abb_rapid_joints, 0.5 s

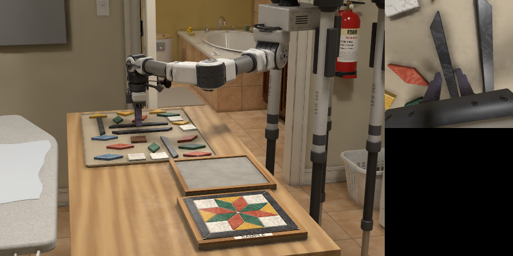R joints -30 88 92 105 93 88 118, 698 -189 22, 0 0 -100, 23 97 0, 32. Torso joints 653. Base. Camera 1436 1832 655, -41 -86 -29, -90 43 0
MoveAbsJ [-30.1,87.6,92.3,104.8,93.1,88.1,118.4], vmax, fine, tool0;
g_MoveTo 31.7;
Set_torso [652.7];
Set_base [0.0,0.0,0.0];

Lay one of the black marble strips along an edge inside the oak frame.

MoveAbsJ [-30.6,88.1,91.7,105.3,92.5,88.5,118.4], vmax, fine, tool0;
g_MoveTo 13.4;
